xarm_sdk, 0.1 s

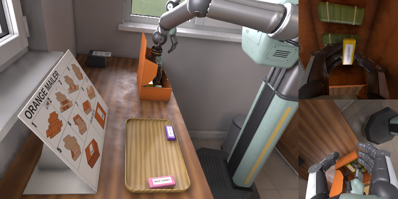R 502 -243 976, 1 -1 -100, -94 34 -1, 47, tips 0 -33 145, 23 32 147, 0 32 147, -23 32 146. L 567 -48 849, 8 1 -100, 97 21 8, 32, tips 0 26 145, 23 -24 147, 0 -24 147, -23 -24 147. Base. Camera 549 971 1336, 0 -85 -52, -99 -8 12
right.set_servo_cartesian([502.4, -242.7, 975.9, -179.4, -0.2, -110.0])
right.set_gripper_position(319)
right.move_thumb(0.0, -33.1, 144.6)
right.move_index(23.0, 31.8, 146.6)
right.move_middle(0.0, 31.9, 146.7)
right.move_ring(-23.0, 32.5, 146.4)
left.set_servo_cartesian([566.6, -48.4, 848.5, 175.2, 0.3, 102.1])
left.set_gripper_position(215)
left.move_thumb(0.0, 25.5, 145.0)
left.move_index(23.0, -23.7, 147.3)
left.move_middle(0.0, -24.0, 146.6)
left.move_ring(-23.0, -24.0, 147.0)
base.move(0.0, 0.0, 0.0)

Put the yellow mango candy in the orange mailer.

right.set_servo_cartesian([502.3, -242.9, 976.0, -179.4, -0.3, -110.0])
right.set_gripper_position(322)
right.move_thumb(0.0, -33.5, 144.7)
right.move_index(23.0, 31.9, 146.5)
right.move_middle(0.0, 32.0, 147.1)
right.move_ring(-23.0, 33.0, 146.3)
left.set_servo_cartesian([554.9, -42.2, 882.0, 175.1, 0.3, 102.1])
left.set_gripper_position(320)
left.move_thumb(0.0, 34.4, 144.9)
left.move_index(23.0, -32.5, 147.4)
left.move_middle(0.0, -31.8, 146.6)
left.move_ring(-23.0, -31.6, 147.0)
